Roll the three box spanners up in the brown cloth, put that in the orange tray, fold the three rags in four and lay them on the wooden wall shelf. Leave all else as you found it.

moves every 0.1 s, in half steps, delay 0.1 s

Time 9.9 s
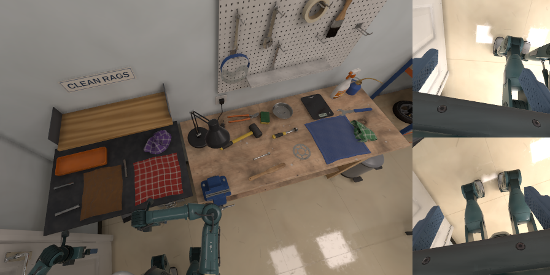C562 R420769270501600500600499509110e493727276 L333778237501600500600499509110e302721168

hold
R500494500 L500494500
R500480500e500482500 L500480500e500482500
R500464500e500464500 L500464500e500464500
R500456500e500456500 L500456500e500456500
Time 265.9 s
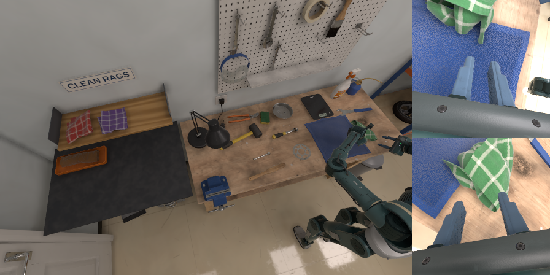C562 R770790390477571567547447571045e851728332 L738795394556582514524500403020e655744331

L533516506500500498500
L533516506500500498500e530502505
L531520508502500499500
L527524507502500499500
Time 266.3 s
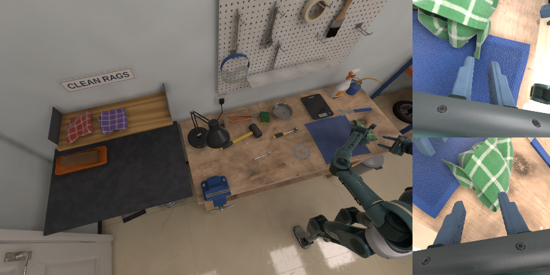C562 R770790390477571567547447571045e851728332 L745798395558581514524500403020e661746333

L523528506
L521526505
L516520504
L510512502
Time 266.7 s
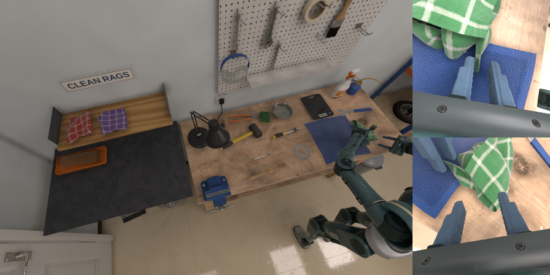C562 R770790390477571567547447571045e851728332 L750804396558580514524500403020e668749333

L504506501
hold
hold
hold
R500500500500498500491 L500500500500500500494
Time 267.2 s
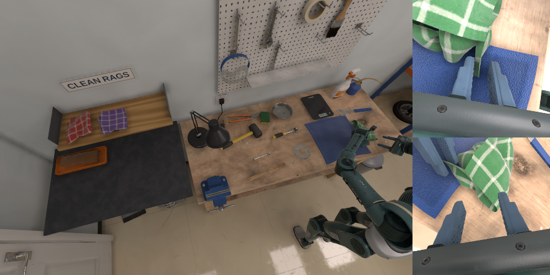C562 R770790390477571567547447571045e851728332 L751805397558580515524500403020e670749333

R500502502 L500500500500500500480
R499502504501498502500
R497502503501496504500
R499504504503494505500
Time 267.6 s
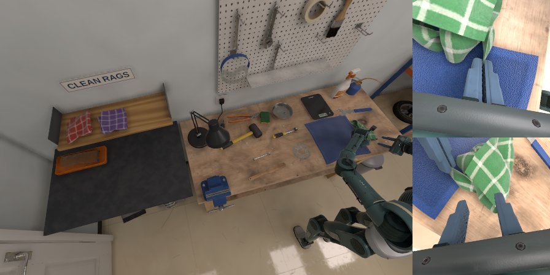C562 R770791391475570567546448572036e851728332 L751805397558580515524500403002e670749333

R499504506503492505500
R499504506501492504500
R499504506501494504500
R497504505503494505500 L500500498500500498500
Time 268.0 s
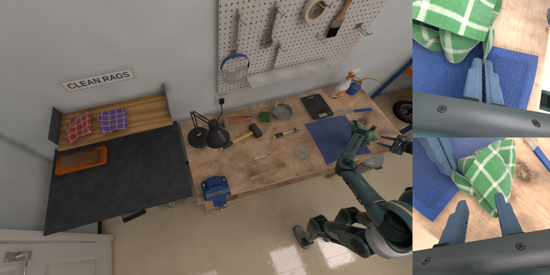C562 R770791392469568567544448573036e852728330 L751805397558580515524500403002e670749333

R497504505503494505500 L501500496
R498504508501494504500 L500502492501498494500
R498504508501492504500 L500502485502498492500
R499504506502492507500 L500502484502498492500
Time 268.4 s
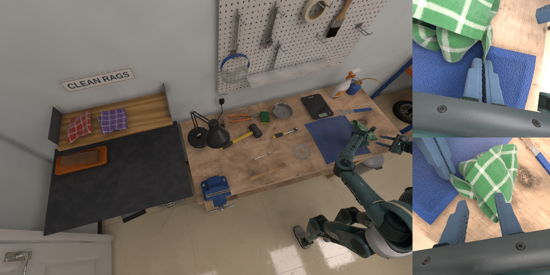C562 R769792394464566566542448574036e852728330 L751805395560578516525500403002e668750332

R499504506502494507500 L500502484502498490500
R497504505501494504500 L500502482502498490500
R497504505501494504500 L500500484502496490500
R499502506501494504500 L500502484502496490500
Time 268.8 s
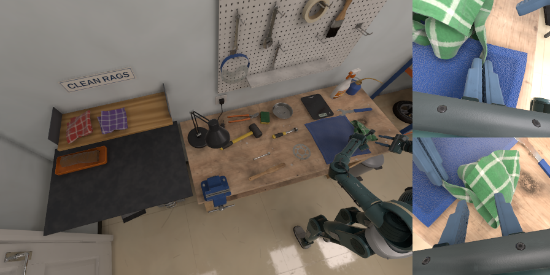C562 R768793395458563565540449576036e853729329 L751806391565574518526500404002e663754329

R499502504501494502500 L502502484500498492500
R499502504501496502500 L501500488501498494500
R500502502501498502500 L500500494
L500502498500500498500
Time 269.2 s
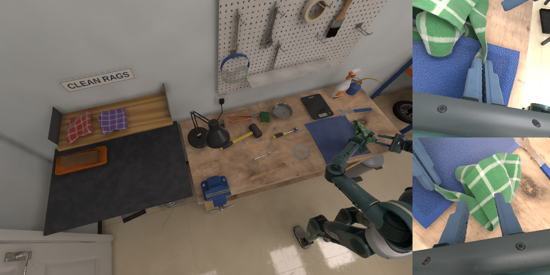C562 R768794396454562564539449577036e853729328 L751806389569570521529500404002e658756327

hold
L500500500
hold
R500500500500500500540
R499502504500498500540
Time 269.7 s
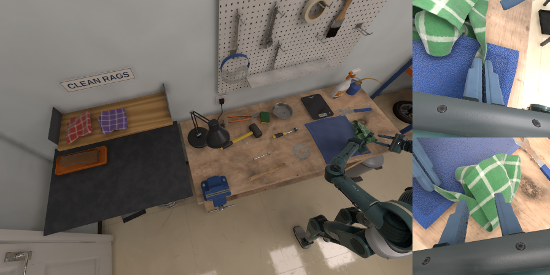C562 R768794396454561564539449577037e853729328 L751806388569569520528500404002e658757327

R498502508502496500540
R497504514504494499533
R495506519504494499500
R494506523504492499500
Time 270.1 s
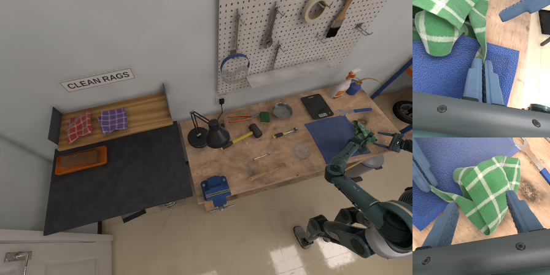C562 R768794398452560564536447577069e853729329 L751806388569569520528500404002e658757327

R494506523507492498500
R493506521506492500500
R493508521504492499500
R490508522
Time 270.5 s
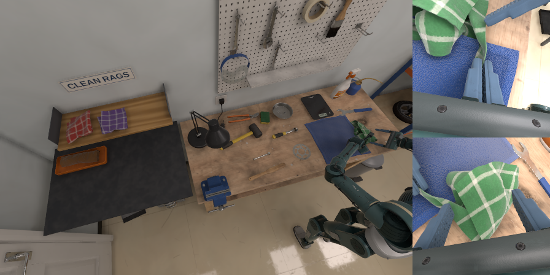C562 R766796403448558563531444577080e851731331 L751806388569569520528500404002e658757327

R489510520502498500500
R487510517
R488508516
R491506512
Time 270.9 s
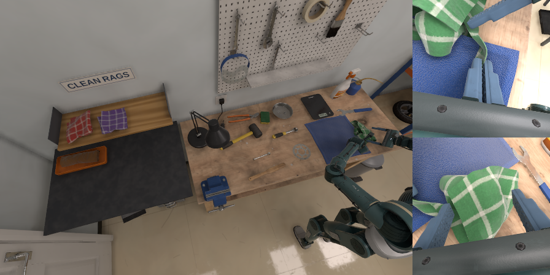C562 R764798407447557563530443577080e848733335 L751806388569569520528500404002e658757327

R494504507
R497502503
hold
hold
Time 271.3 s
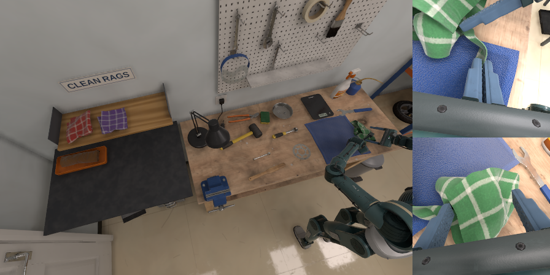C562 R763799409447557563530443577080e847734336 L751806388569569520528500404002e658757327

R504498501500500500493
R505496503
R505494505
R505490505
R504488507
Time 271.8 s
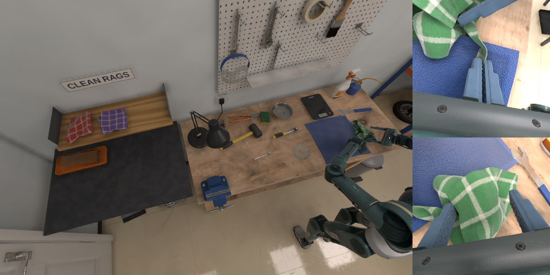C562 R763798410447557563530443577073e847733336 L751806388569569520528500404002e658757327

R502488507
R500490506500500498500
R501494504
hold
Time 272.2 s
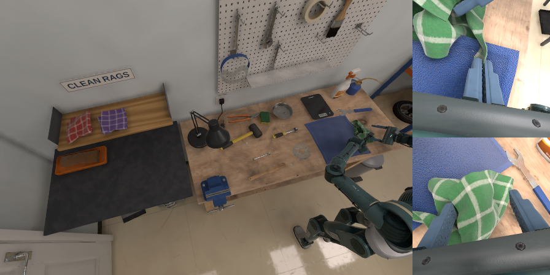C562 R764795411448557563530443577073e847731337 L751806388569569520528500404002e658757327

R500498500
hold
hold
R500498500500500502492
R500496500500500502480
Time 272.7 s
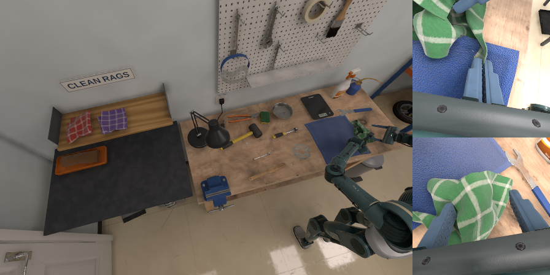C562 R764795411448558563529443577073e847730337 L751806388569569520528500404002e658757327

R498494500
R498494500500500500481
R498494500
R499496498500500500483
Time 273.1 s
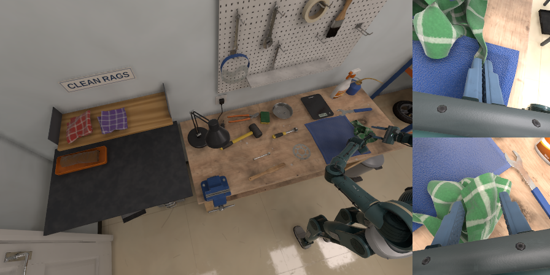C562 R764794411447557563530443577044e847730337 L751806388569569520528500404002e658757327

R497498497
R497498497500500500482
R498502493
R498504491500500500491
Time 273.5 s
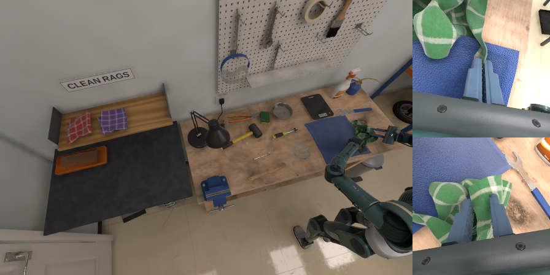C562 R763793410447557563530443577018e847730337 L751806388569569520528500404002e658757327

R496506491500500500493
R496508491
R498506493500500500495
hold
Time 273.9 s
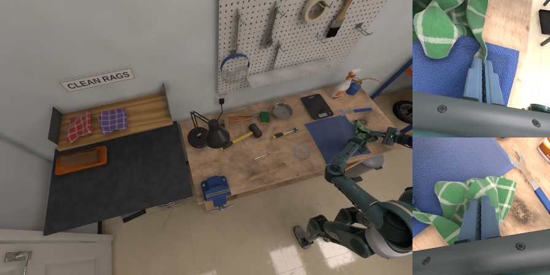C562 R763795408447557563530443577002e848731336 L751806388569569520528500404002e658757327

hold
hold
hold
R504498501498504501500 L500498500
R506494500495508505500 L498496500500500502500
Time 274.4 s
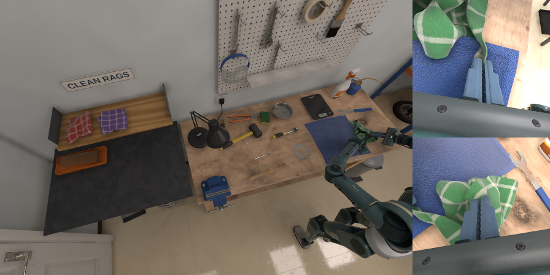C562 R763795408448557563530444577002e848731336 L751806388569569520528500404002e658757327

R511490499492516508500 L496494501501498504500
R517488498489522512500 L496492501503496505500e494482509
R521486499486524515500 L496492501502498507500
R521486499486526515500 L496492501502498507500
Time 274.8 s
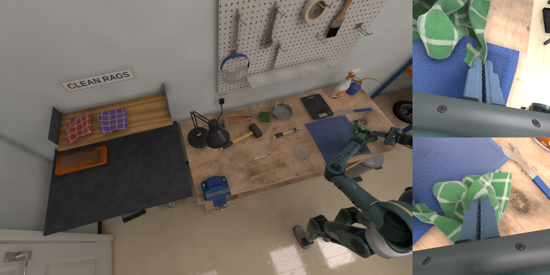C562 R766792408452558565544452576002e849731334 L750804388567571522530502404002e657755328

R521486499486526515500 L496490501502498507500
R521486499486526515500 L494490500502498507500
R519484499486526515500 L496490501500496506500
R521486497486526515500 L496492501503496505500
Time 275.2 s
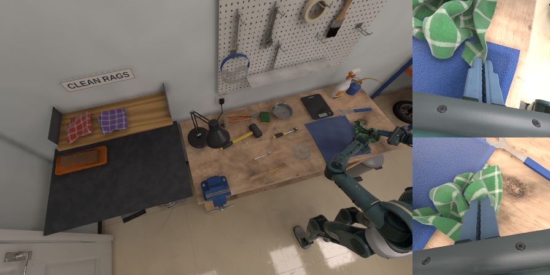C562 R770789408458560568563466569002e851730331 L749802389562574524531505405002e656751329

R521486497486526515500 L496490499503498505500
R521486499484526515500 L494490500502498507500
R519486499484526515500 L496490501502498507500
R517486496485526517500 L496488501502496507500
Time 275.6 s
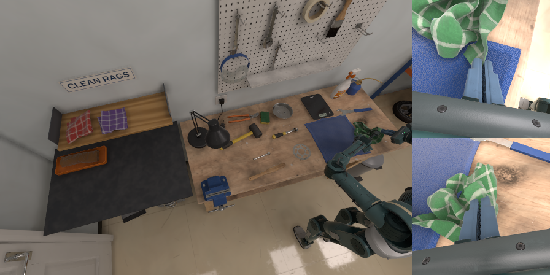C562 R775786407465563569579481558002e853729329 L748800389559577527532508406002e655749330

R517484498487526517500 L494484500502496507500
R515482498487524517500 L492478500502498507500
R511480497487524519500 L492474500504498509500
R509480496485524519500 L491470502504496509500
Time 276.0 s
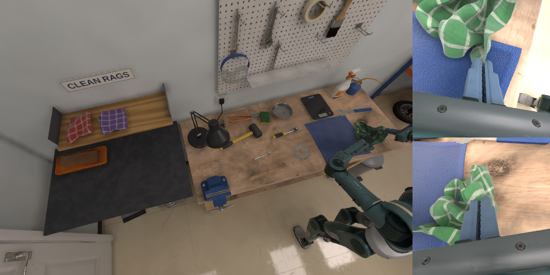C562 R778782406469566569590498543002e854728327 L747796389554579529534512407002e655746331

R509480496485522519500 L489470501504496509500
R507478498487522519500 L489468501504496509500
R507480496487524519500 L489466501506496510500
R507480496486522521500 L489466501506498510500
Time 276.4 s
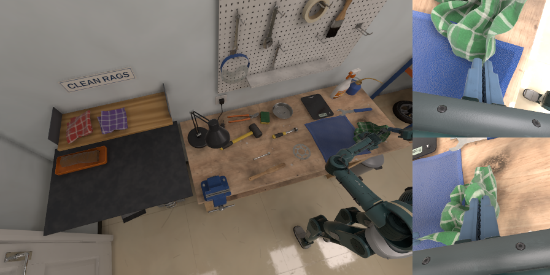C562 R780778405471569567596515525002e855726325 L744789389547582533536517408002e654741332

R507480496486522521500 L489468501504498509500
R507478498489524520500 L489468501504496509500e500466508
R507478498487524519500 L489466501504496509500
R507480496486522521500 L490466500504496509500
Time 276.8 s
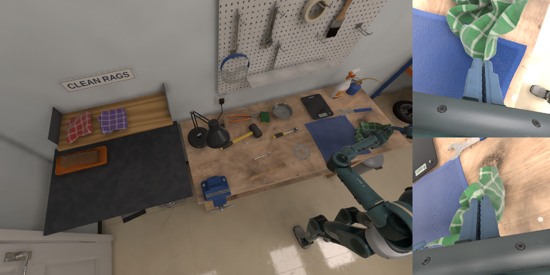C562 R782773404472570565595532506002e856725324 L742782389540584537536523410002e653734334

R507480496486522521500 L490468500504496509500
R507480496487522519500 L490466500504498509500
R505476495487524519500 L490464500504498509500
R501472494487524519500 L487462501506496510500
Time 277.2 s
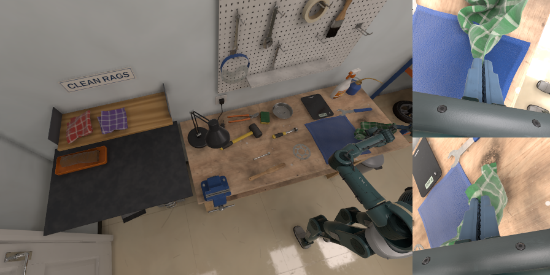C562 R783768403472573563586548483002e857723322 L739774389533585541536529411002e653727335

R495466495487522519500 L486456499506496508500
R491460494487524519500 L482452498504498507500
R487456493487524519500 L480446497504498509500
R485452492485524519500 L481444495504496509500
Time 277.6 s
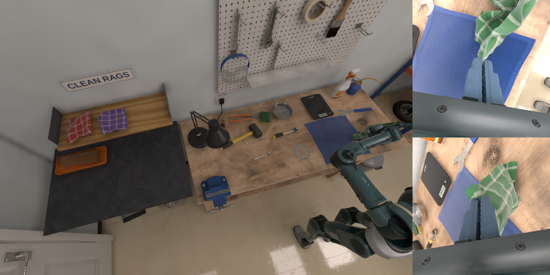C562 R782761402472574561576556466002e857723323 L736765388527585544536534413002e652722335

R485450494485524519500 L481444495506496510500
R483450494487524519500 L479444495506498510500e491454494
R483452494487524519500e489486518 L479442495504498507500e495456495
R484450492485524519500 L480442497504498507500
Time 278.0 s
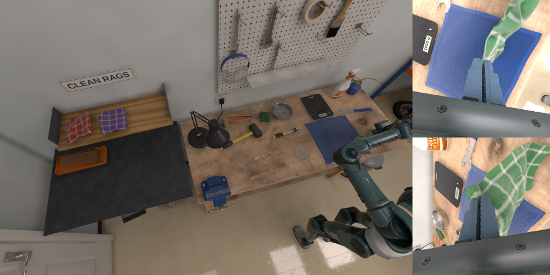C562 R778748400472577558556562445002e854721328 L731751387520585549535540415002e650711334

R484450492485522519500 L478444497504498509500
R482452491487522519500 L479444495506496510500
R481450493487524517500 L479442493506496510500
R480450491487522517500 L477444492504498507500
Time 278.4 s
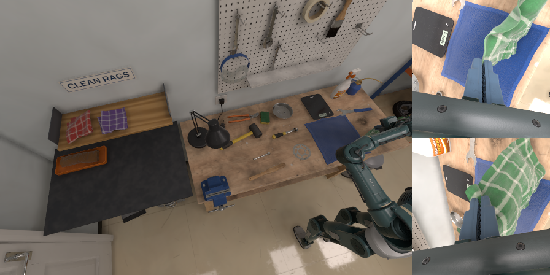C562 R775739399471578555539562432002e852719331 L727740386514584552535545418002e649705333

R474454487490518514500 L470448488504498507500
R467456484491516510500 L463450484504498507500
R456458477494512507500 L456454477504498507500
R451458471497508505500 L449458473503498505500e462474472
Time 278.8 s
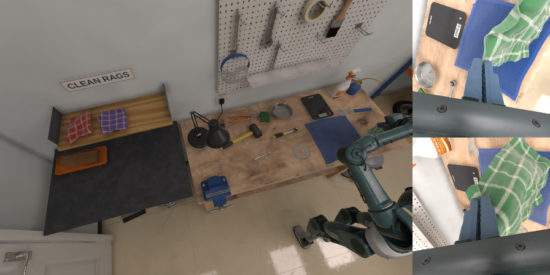C562 R768729395470580553523560423002e848716337 L720728383508583555533549420002e646699330

R450458469497506503500 L448458470503500505500e458476469
R448458470497506503500 L448460468503500505500e458482469
R448460470499506504500 L448460470503498505500e461482467
R450462471499506504500 L446460470503498505500
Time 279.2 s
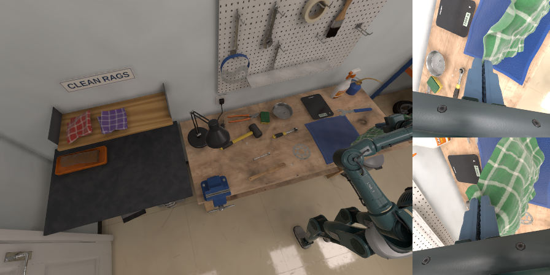C562 R757719389471580553518559421002e839711345 L708719376505582557532553421002e637694323

R450460471498506501500e452458527 L446458470503500505500
R448460470498506501500 L448458470503498505500
R450462471497506503500 L450462471502498507500
R455464474499506504500 L453464474503500505500
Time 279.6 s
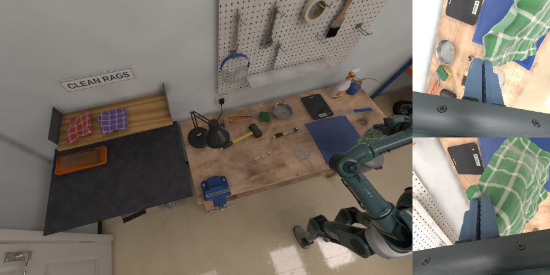C562 R745711382472580553513558420002e829702352 L696710370502581559530556423002e629691316

R466472481500504502500 L464472481503500503500
R477484486500502502500 L477482486501498502500
R491494494
L500498500
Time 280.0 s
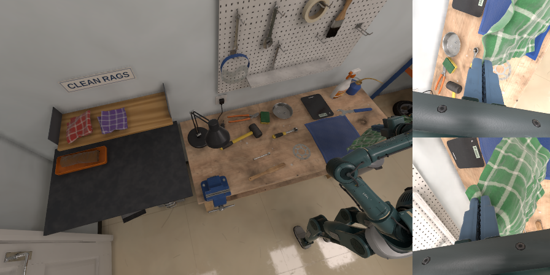C562 R739705378472580554510558419002e820697354 L689705366499580560529558424002e624689310

hold
hold
hold
R500500500
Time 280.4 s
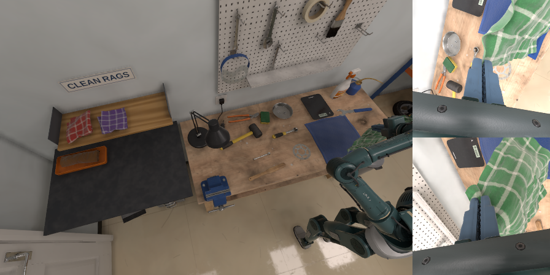C562 R739705379472580554510558419002e820697355 L689705366499580560529558424002e624689310

hold
hold
B500501500
B500503500
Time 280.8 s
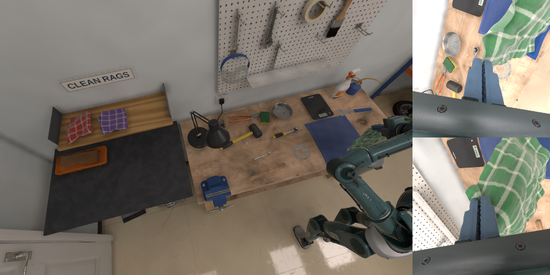C562 R739705379472580554510558419002e820697355 L689705366499580560529558424002e624689310

B500505500
B500506500
B500506500
B500507500
